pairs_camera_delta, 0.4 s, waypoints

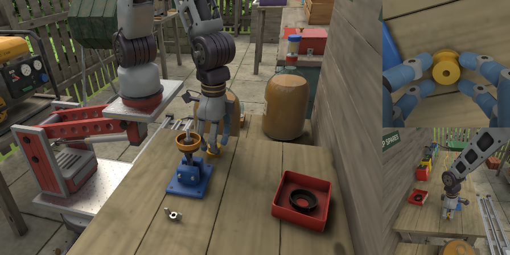R 63 43 733, 6 86 51, 49 -47 73, 29, tips 18 -23 147, 18 23 146, -18 22 147, -18 -23 147. Base. Camera 452, -5 -85 -52

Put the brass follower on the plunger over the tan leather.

position x=+0 y=+4 z=+3 rotation rx=-0.1 ry=+0.0 rz=+0.0 grip=-6 thumb thumb_x=+0 thumb_y=+5 thumb_z=+0 index index_x=+0 index_y=-4 index_z=+0 middle middle_x=+0 middle_y=-5 middle_z=+0 ring ring_x=+0 ring_y=+5 ring_z=+0
